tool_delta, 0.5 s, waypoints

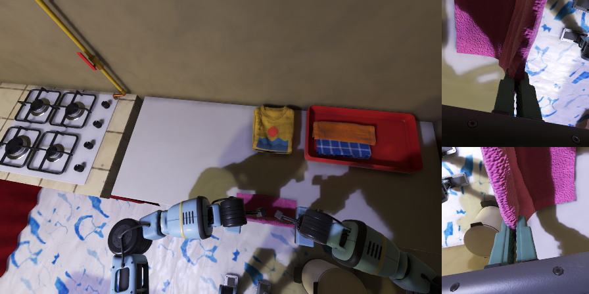R 189 811 -8, 0 100 0, 15 0 99, 5. L -29 811 26, 0 100 -1, -15 -1 -99, 5. Base. Camera 898, -10 93 35, 99 11 0

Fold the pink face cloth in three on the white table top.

R501516501527499500499 L499485500474500500499 B500500500
